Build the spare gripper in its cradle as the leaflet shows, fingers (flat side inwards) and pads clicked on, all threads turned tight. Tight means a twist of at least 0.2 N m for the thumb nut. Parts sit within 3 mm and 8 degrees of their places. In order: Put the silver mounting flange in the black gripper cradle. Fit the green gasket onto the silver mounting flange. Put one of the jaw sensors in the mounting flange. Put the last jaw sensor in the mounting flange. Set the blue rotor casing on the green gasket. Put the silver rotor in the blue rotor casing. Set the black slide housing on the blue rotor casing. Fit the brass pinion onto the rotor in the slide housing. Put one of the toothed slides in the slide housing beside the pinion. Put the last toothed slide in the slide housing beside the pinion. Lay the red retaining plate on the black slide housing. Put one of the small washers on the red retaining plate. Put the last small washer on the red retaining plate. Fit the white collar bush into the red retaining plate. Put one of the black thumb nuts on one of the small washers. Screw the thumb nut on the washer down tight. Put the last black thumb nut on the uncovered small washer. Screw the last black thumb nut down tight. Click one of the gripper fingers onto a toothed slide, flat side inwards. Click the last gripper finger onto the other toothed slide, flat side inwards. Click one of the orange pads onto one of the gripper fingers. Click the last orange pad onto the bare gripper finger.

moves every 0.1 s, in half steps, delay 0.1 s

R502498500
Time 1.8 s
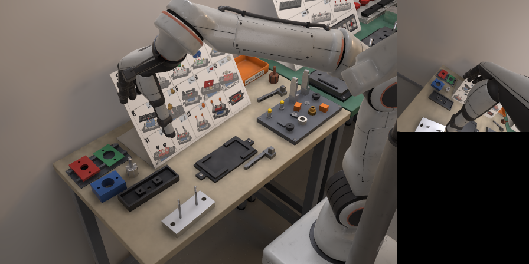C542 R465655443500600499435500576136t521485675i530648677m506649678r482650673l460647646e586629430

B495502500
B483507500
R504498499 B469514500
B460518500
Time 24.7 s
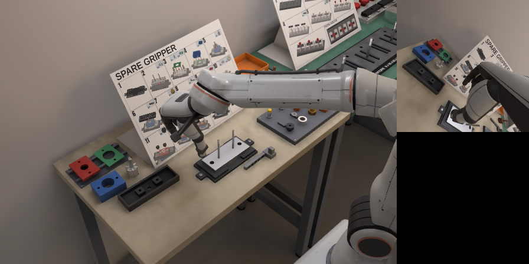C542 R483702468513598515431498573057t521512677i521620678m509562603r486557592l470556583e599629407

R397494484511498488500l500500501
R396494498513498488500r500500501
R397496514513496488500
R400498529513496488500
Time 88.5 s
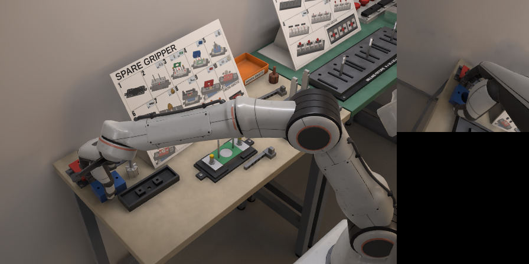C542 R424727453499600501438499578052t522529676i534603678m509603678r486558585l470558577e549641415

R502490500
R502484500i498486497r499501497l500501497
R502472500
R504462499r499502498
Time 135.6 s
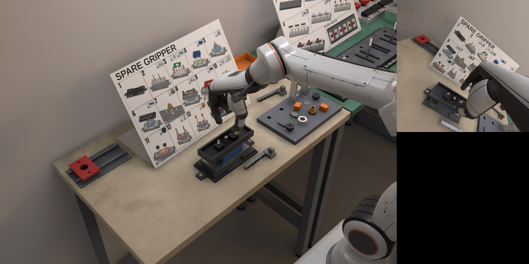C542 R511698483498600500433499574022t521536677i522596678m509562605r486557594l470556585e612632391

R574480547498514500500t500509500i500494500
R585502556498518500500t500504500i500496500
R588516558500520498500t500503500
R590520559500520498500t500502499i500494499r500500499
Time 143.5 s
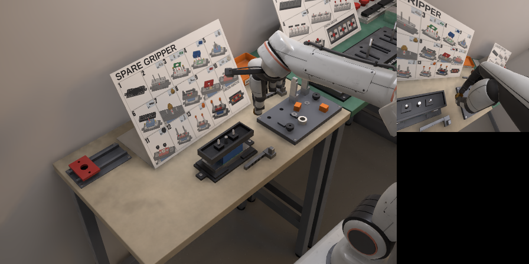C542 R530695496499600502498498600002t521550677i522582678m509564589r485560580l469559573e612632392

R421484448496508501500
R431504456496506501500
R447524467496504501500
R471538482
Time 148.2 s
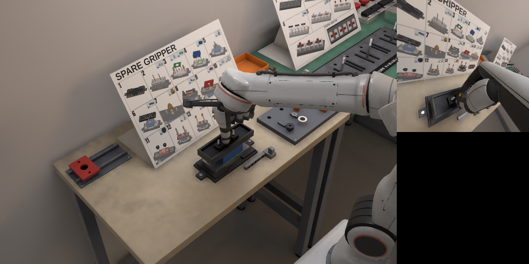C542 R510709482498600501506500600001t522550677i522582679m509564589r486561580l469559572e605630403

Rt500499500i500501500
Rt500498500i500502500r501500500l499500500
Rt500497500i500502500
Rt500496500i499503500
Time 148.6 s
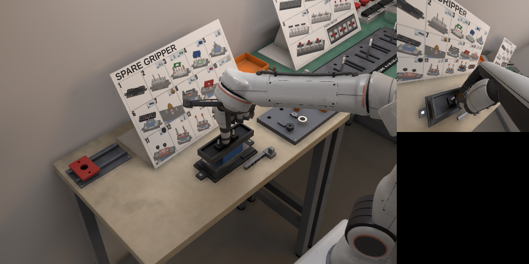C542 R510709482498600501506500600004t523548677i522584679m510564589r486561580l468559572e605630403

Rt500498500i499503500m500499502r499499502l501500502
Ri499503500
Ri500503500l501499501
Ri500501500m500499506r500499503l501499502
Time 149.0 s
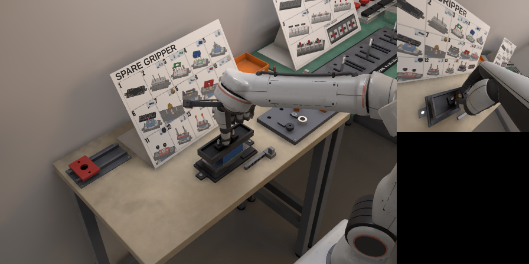C542 R510709482498600501506499600008t522545677i522587679m510563591r486560581l468559574e605630403

Rt499501500i500499500m499499507r500500505l502496505
R500496500m499499505r500499505l501499504
R500492500m500500503l500499503
R502484500m500500503r500500503l500500502
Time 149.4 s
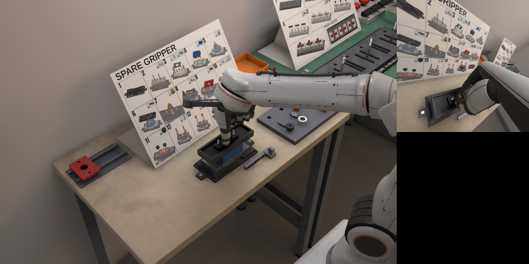C542 R510709482498600501506499600007t522546677i522588679m509562597r486559586l469556578e605630403

R504468501m500500503r500500503l500500502
R508456500500504502500m500500503l501500502
R522462502500514500500m500500503r500500503l501500502
R538478503498524500500m500500503r500500503l501500502
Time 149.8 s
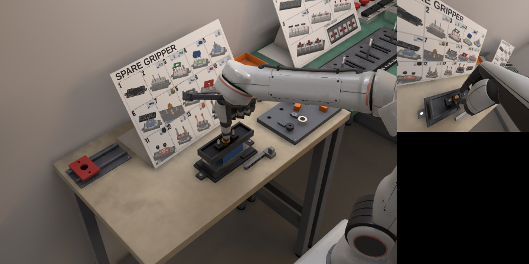C542 R510703482497600501507499600007t521546677i522587679m509562600r486559589l469556581e606630402

R548500505498532500500m499500503l500500502
R554516505498536498500m499500503r500499502l500500502
R556522505498536498500
R558522505500536498500r500499501l501499502
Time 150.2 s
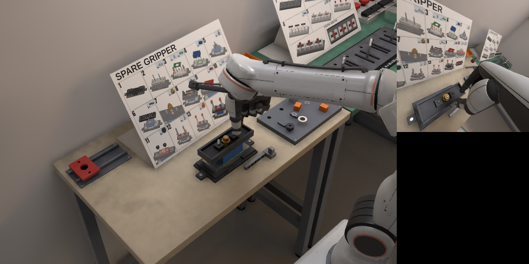C542 R518701483497600500525500597007t521546677i522587679m509562604r486559592l469556583e608630401

R556522505501536496500r500499501
R554522505499538496500
R554522505498536498500
R552524504498534498500
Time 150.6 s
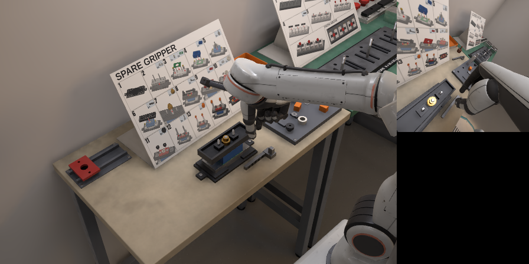C542 R532706484497600501554501584006t521546677i522587679m508562605r486557594l470555585e608630400

R546526503498530498500
R538530503499524496500
R524536503499516496500
R512538502500508498500
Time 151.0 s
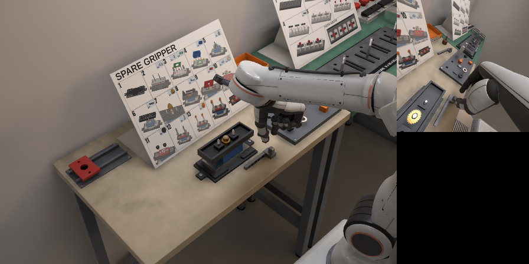C542 R542712485498600500571501571006t521546677i522587679m508562605r486557594l470555585e606630400

R504532501i501500500
R502520498
R500510500
hold
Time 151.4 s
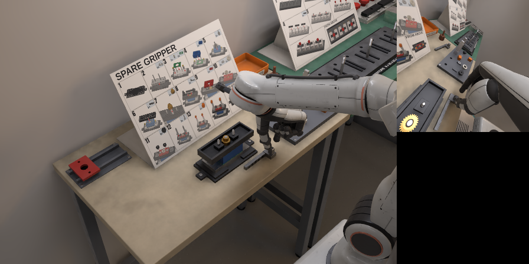C542 R543718485499600500573501568006t521546677i523587679m508562605r486557594l470555585e605630401

Ri499500500
hold
R502500500
R502506500
R502514500
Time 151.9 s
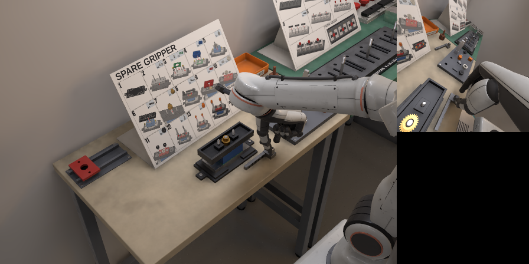C542 R543719485499600501573501568007t521546677i522587679m508562605r486557594l470555585e604630401

R500518500
R500518500
R500516500
R502512500
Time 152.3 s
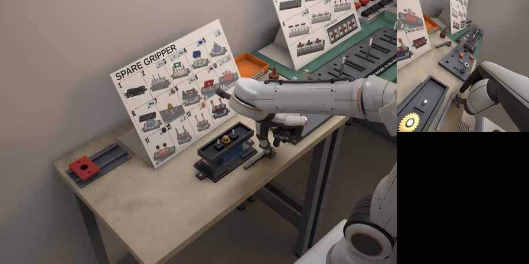C542 R543723485499600500573500568007t521546677i522587679m508562605r486557594l470555585e603629402

R502508500
R500504500
R500502500
hold
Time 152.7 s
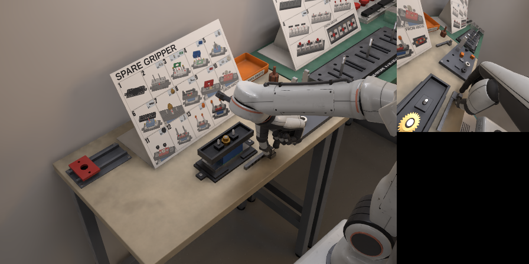C542 R543725485499600501573500568007t521546677i522587679m508562605r486557594l470555585e603629402

hold
Rt500501500i500498500
Rt500505500i501493500
Rt500505500
Rt500505500i501493500
Rt500502500i500497500
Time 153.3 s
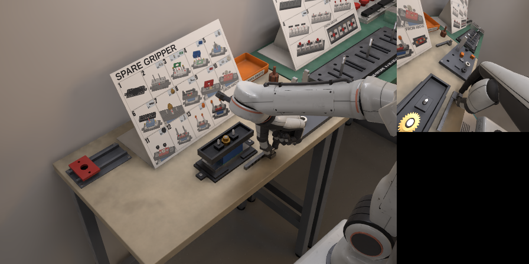C542 R543725485499600501573501568002t522549677i523583679m508562605r486557594l470555585e603629402

Rt500509497i501489496m500500498r500500498l500501498
Rt502518493i503480492m501500495r500500496l501500496
Rt503525490i505474489r500500496l501501496
Ri504476490m500500495r500500496l501501496
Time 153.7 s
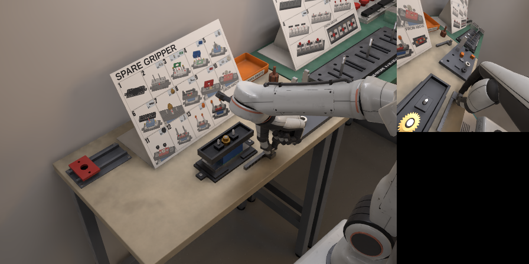C542 R543725485499600501573501568000t522551676i523579678m509562602r486557591l470555582e603629402

Ri503476490m500500496r500500496l501501496
Rt503524492m500500496r500500496
Rm500500496r500501496l500501497
Rm500500496r500501496l500501497
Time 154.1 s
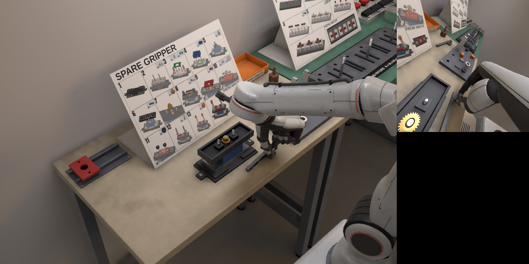C542 R543725485499600501573500568000t520552676i523578678m509562597r486557587l470556578e603629402

Rm500500496r500501496l500501497
R500494500m500500496r499501496l500501497
R500488500t504524491m500501496
R502478500
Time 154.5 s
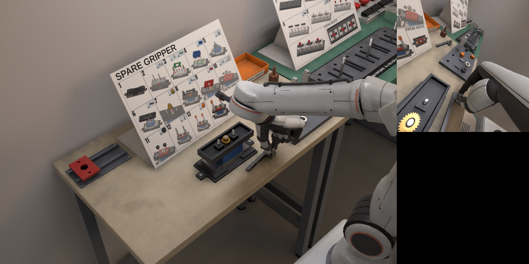C542 R543725485499600501573500568000t520552676i523578678m509562592r486558582l469558574e603629402

R502470500m500501498r500502498l500501499
R502462500
R502456500
R502456500
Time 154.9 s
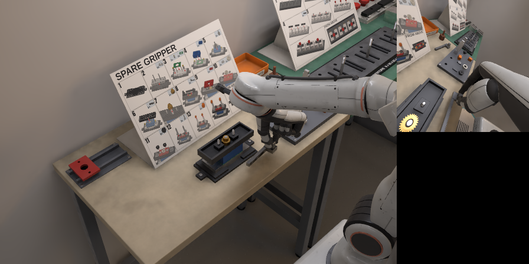C542 R543718485499600501573500568000t520552676i523578678m509564590r486560580l469559573e605630401

R500464500
R500476500
hold
hold
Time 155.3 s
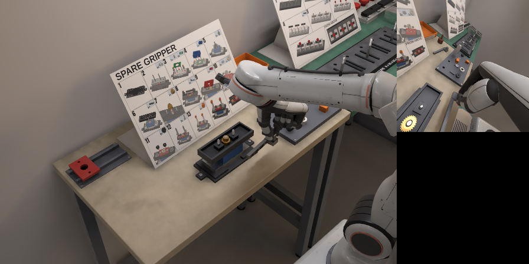C542 R543711485499600501573500568000t520552676i523578678m509564590r486560580l469559573e606630400

hold
hold
R502484500
R500468500
R496450501498502500500
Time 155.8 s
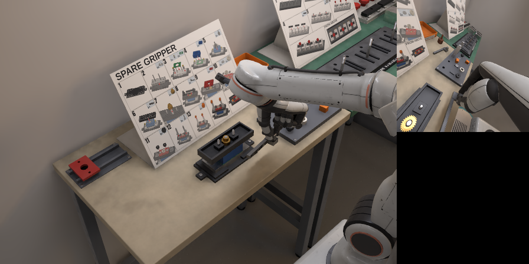C542 R543711485499600500573500568000t520552676i523578678m509564590r486560580l469559573e606630400

R486440507t505525491m500500499r499501499
R458440518495504495500
R429450529490508490500
R411458535488510489500
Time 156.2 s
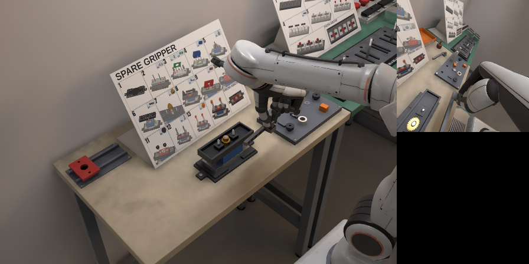C542 R539698486500600499574501567000t521552676i523579678m509564589r485561579l469559572e602629403

R416468534489510492500
R438498524491506494500
R460530517495504497500
R482544509
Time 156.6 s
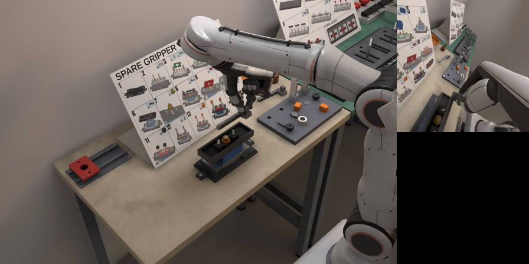C542 R523692493507599491579500561000t521552676i523578678m509564589r485561579l469559572e581630417

R496540501
R502530498
R502520498
hold
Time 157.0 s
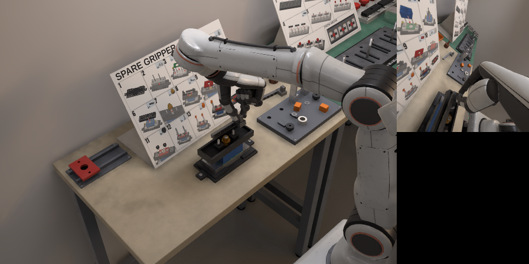C542 R520701494508599490579500561000t521552676i523578678m509564589r485561579l469559572e577631419

R502500500500500500500
hold
hold
hold
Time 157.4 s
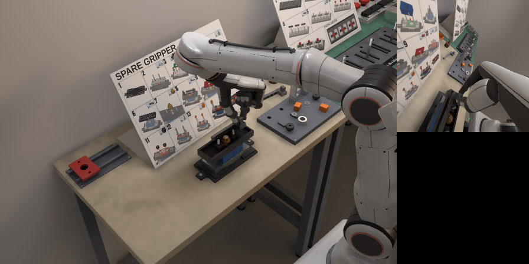C542 R520702494508599490579500561000t521552676i523578678m509564589r485561579l469559572e577631420

hold
hold
R504498499
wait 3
R502498500498498500500
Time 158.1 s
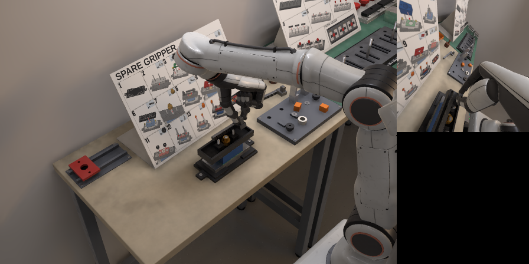C542 R520703494508599490579500561000t521552676i523578678m509564589r485561579l469559572e577631419

R500500500496492499500
R500502498496492501500
R500504498
R502502500
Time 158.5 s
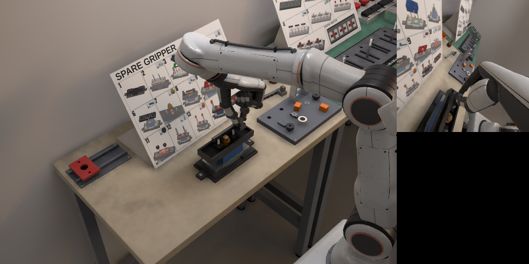C542 R520703493509599488577501564000t521552676i523578678m509564589r485561579l469559572e578631419

R502502500
R502502500
R500502500502502500500
R500500502
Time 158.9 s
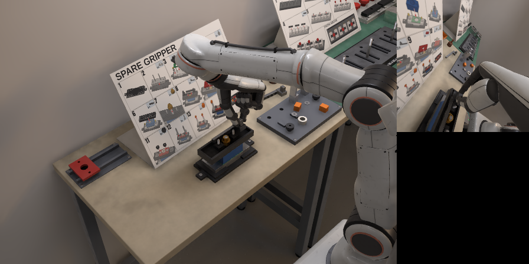C542 R520704494508599488577501564000t521552676i523578678m509564589r485561579l469559572e578631419

R500500502498502502500
R504500501501502506500
R507502497506502511500
R509504494509500514500
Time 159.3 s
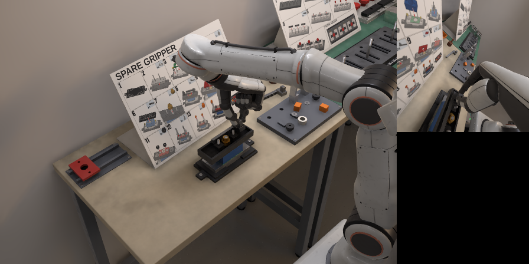C542 R520705494506599489578503563000t521552676i523578678m509564589r485561579l469559572e578631419

R510504492511498514500
R510504492512500513500
R507504493510500510500
R505506495507500505500
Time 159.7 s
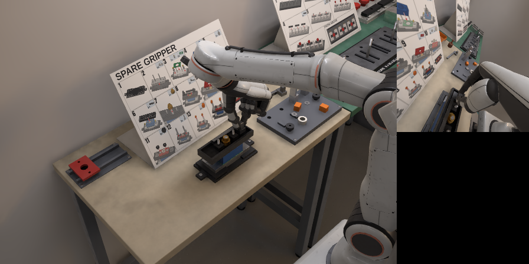C542 R521707493496600497577505563000t521552676i523579678m509564589r485561579l469559572e585629414

hold
R502502500
R502502500
hold
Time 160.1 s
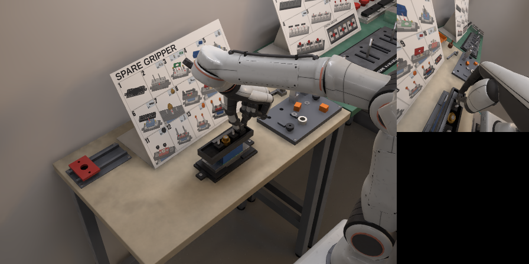C542 R521708493495600500577504563000t521552676i523578678m509564589r485561579l469559572e587629413

hold
R502500500t504519494i503482493
Rt501506498i501494498
Rt500499500i500501500
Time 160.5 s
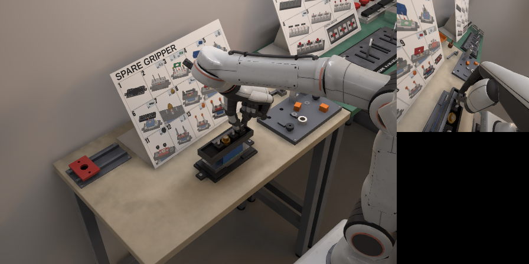C542 R521708493495600500577504563000t521551676i523579678m509564589r485561579l469559572e587629413

Rt500499500i500501500
Rt500499500i500502500
Rt500498500i499502500
Rt500497500i499503500
Rt500496500i499503500
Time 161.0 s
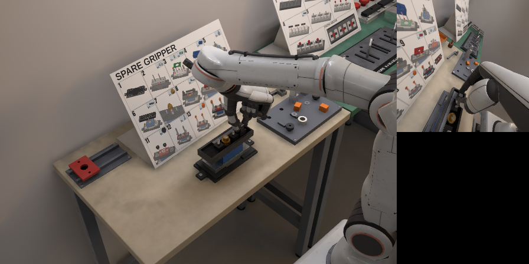C542 R521708493495600499577504563002t521549676i522581678m509564589r485561579l469559572e587629413

hold
Rt500495500i500501500
Rr501500500l499500500
R500496498t500495501
R500492498t500494501
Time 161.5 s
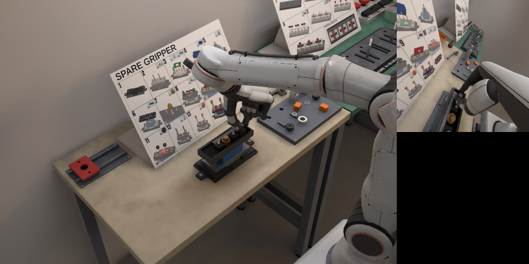C542 R521708493495600499577504563004t521548675i522583678m509564589r486561579l468559572e587629413

R500484498
R500476500r499500500l501500500
R500472500
R502474500t500502501i499502500m500498504r499499502l501500502
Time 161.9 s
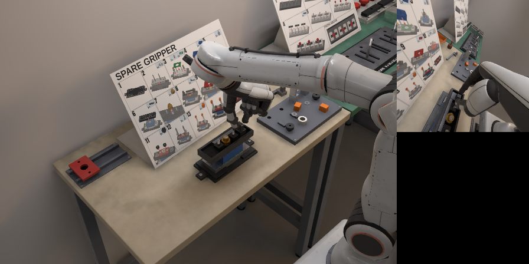C542 R521705493495600499577504563009t521543676i522583678m509564589r486561579l468559572e588629412

R502484500t500504501m500499506r500499505l502496505
Ri500501500m500499511r501496507l502496506
Rt500503500m500499509r500498509l501499505
Rm499501506r500500506l501500504
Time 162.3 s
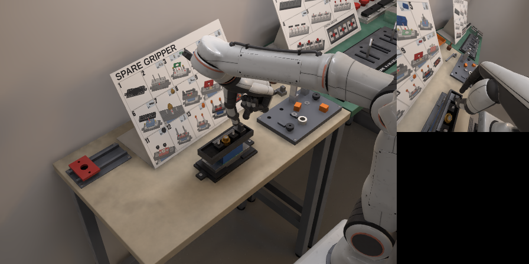C542 R521702493495600499577504563005t521547677i522585678m509562598r486557585l469556578e588629412

R504498501t500499500i499501500m499500503r500500506
R508496512498500500500m500500503r500500503l500500502
R515494525496500497500m500500503r500500503l500500502
R524492544495502495500i500501500m500500503r500500502l500500503
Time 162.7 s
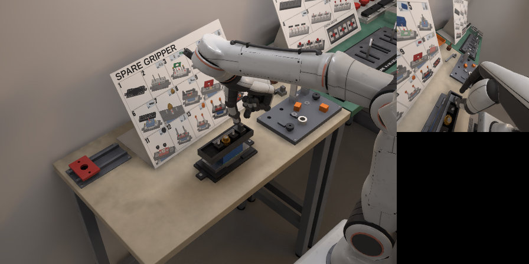C542 R522702494495600499577505563006t521547677i522586678m509562602r486557592l470556581e588629413

R534488556495502495500
R543484572493502493500
R550482585492504490500
R552482590490504490500l501499501
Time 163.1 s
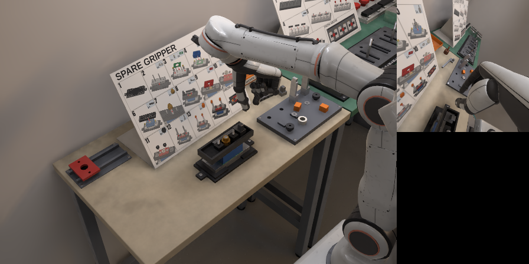C542 R530699508500600493578504562007t521546677i522587678m509562605r486557594l469556584e584630417

R553482592490504490500
R555482592492502490500
R555482592492502490500
R553480590492504488500
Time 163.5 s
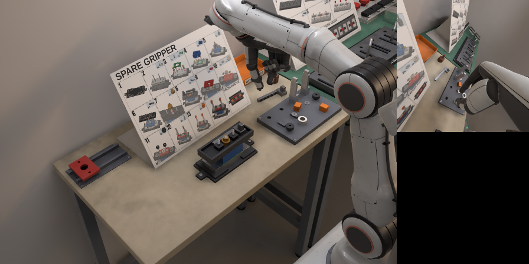C542 R542695527507598484580504560007t521546677i522587678m509562605r486557594l470555585e577633430

R552482590494504489500
R552482590494502491500
R552486590492502490500
R548506585492502490500
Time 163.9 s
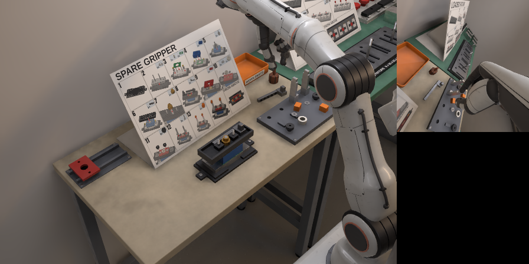C542 R554690547513596477582503557007t521546677i522587678m509562605r486557594l470555585e571641448

R542534574494502491500
R526562544
R509584516500500498500
R498582500
